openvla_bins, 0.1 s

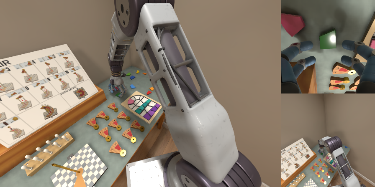R -173 -1 708, -8 80 59, 85 36 -37, 55, tips 18 -36 136, 18 35 135, -18 35 135, -18 -35 136. Base. Head -12 44. Camera 1322, 0 -72 -70

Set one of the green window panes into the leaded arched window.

128 128 129 128 127 128 117 128 128 128 128 128 128 128 128 128 128 128 128 128 128 128 128 128
